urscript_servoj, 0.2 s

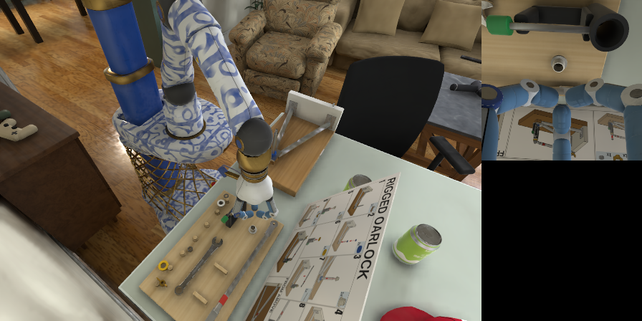R joints 35 25 7 100 -4 49 -85, 487 -242 841, 10 -5 -99, 53 85 1, 9, tips 0 -12 133, 11 6 132, -11 6 133. Torso joints 394. Base. Camera 606 -550 1407, -32 59 -74, 87 49 2
servoj([0.6135, 0.4376, 0.1222, 1.7394, -0.0625, 0.8535, -1.4759])
rq_move(238)
set_thumb([0.000, -0.012, 0.133])
set_index([0.011, 0.006, 0.132])
set_middle([-0.011, 0.006, 0.133])
set_torso([0.394])
set_base([0.000, 0.000, 0.0000])

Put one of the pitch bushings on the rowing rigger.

servoj([0.6227, 0.5563, 0.1251, 1.6444, -0.0739, 0.9292, -1.5250])
set_middle([-0.011, 0.007, 0.132])
